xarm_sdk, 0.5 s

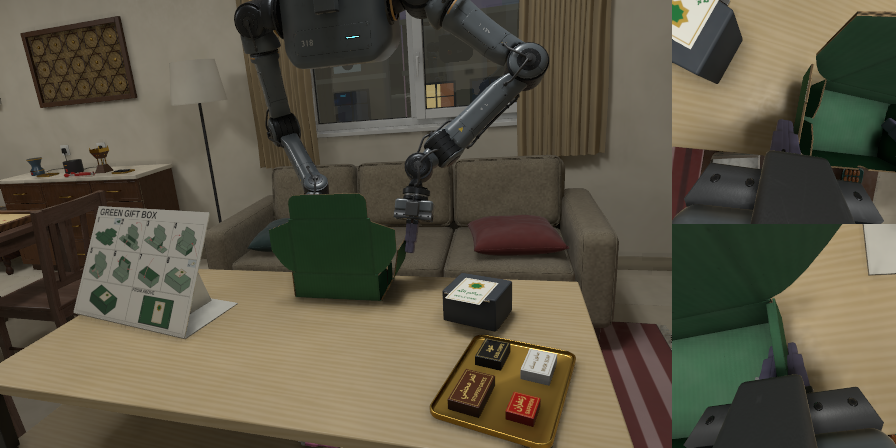R 341 -63 25, 57 0 -82, -1 -100 0, 13. L 306 227 112, 40 -9 -91, -1 -99 10, 0. Base. Camera 1462 448 545, -90 -32 -29, -31 95 -10
right.set_servo_cartesian([341.4, -62.9, 24.9, -179.9, -34.7, -0.6])
right.set_gripper_position(120)
left.set_servo_cartesian([305.8, 227.0, 112.0, 173.7, -23.2, 2.1])
left.set_gripper_position(0)
base.move(0.0, 0.0, 0.0)

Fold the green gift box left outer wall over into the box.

right.set_servo_cartesian([341.4, -62.9, 23.7, -180.1, -35.0, -0.5])
right.set_gripper_position(37)
left.set_servo_cartesian([317.8, 171.1, 118.3, 179.8, -30.6, 0.0])
left.set_gripper_position(569)
base.move(0.0, 0.1, 0.0)
